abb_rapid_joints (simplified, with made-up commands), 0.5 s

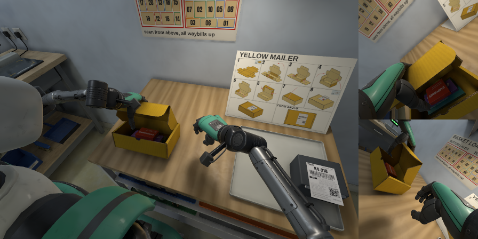R joints 72 97 -71 127 121 -29 -41, 447 -239 912, 22 26 -94, 61 72 34, 30, tips 15 24 124, 21 69 125, 4 69 125, -13 70 122, -28 72 110. L joints 88 30 -73 124 46 -104 81, 452 14 941, 3 2 -100, -100 1 -3, 91, tips 15 6 124, 21 -100 125, 4 -100 125, -13 -97 121, -28 -103 103. Torso joints 189. Base. Camera 102 -327 1392, 61 30 -73, 35 -93 -9
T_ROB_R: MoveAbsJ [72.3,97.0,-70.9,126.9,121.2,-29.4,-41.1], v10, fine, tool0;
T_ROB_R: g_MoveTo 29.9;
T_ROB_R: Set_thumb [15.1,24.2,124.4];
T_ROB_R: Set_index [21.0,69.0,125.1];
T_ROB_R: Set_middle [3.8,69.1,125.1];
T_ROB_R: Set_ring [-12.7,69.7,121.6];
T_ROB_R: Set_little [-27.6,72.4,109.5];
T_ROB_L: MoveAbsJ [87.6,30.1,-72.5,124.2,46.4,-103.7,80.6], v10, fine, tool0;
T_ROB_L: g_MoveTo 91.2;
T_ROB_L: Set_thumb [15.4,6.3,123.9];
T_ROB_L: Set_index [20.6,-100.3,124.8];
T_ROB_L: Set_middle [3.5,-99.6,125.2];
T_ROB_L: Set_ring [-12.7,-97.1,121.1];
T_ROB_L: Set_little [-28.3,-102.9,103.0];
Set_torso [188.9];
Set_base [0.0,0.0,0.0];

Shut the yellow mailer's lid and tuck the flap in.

T_ROB_R: MoveAbsJ [72.4,95.9,-70.6,125.8,120.7,-29.9,-40.5], v10, fine, tool0;
T_ROB_R: g_MoveTo 30.3;
T_ROB_R: Set_thumb [15.2,23.9,124.5];
T_ROB_R: Set_index [20.9,69.1,125.5];
T_ROB_R: Set_middle [3.8,68.6,124.8];
T_ROB_R: Set_little [-27.5,72.6,109.5];
T_ROB_L: MoveAbsJ [84.3,31.3,-76.3,121.7,40.4,-98.0,80.4], v60, fine, tool0;
T_ROB_L: g_MoveTo 83.7;
T_ROB_L: Set_thumb [14.9,-1.7,125.7];
T_ROB_L: Set_index [20.8,-92.2,126.4];
T_ROB_L: Set_middle [3.7,-95.8,125.5];
T_ROB_L: Set_ring [-12.8,-95.6,121.8];
T_ROB_L: Set_little [-28.2,-101.0,103.7];
Set_torso [188.1];
